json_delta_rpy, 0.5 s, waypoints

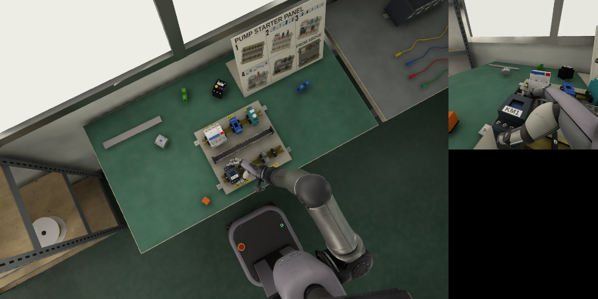R 469 20 69, 1 74 -67, 100 0 2, 70, tips 17 -1 105, 22 82 106, 7 82 106, -8 37 47. Base. Camera 410 97 1204, 15 -8 -99, -45 -89 0

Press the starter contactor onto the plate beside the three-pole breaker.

{"arm": {"position": {"x": -1.4, "y": 0.8, "z": 3.6}, "rotation": {"roll": -0.3, "pitch": 0.5, "yaw": -0.1}, "grip": 0.69, "thumb": {"thumb_x": -2.3, "thumb_y": 39.8, "thumb_z": -4.0}, "index": {"index_x": -2.9, "index_y": -20.1, "index_z": 1.3}, "middle": {"middle_x": -2.3, "middle_y": -20.1, "middle_z": -2.0}, "ring": {"ring_x": 0.0, "ring_y": 0.0, "ring_z": -0.1}}, "base": {"forward": 0.0, "left": 0.1, "turn_left": 0.0}}
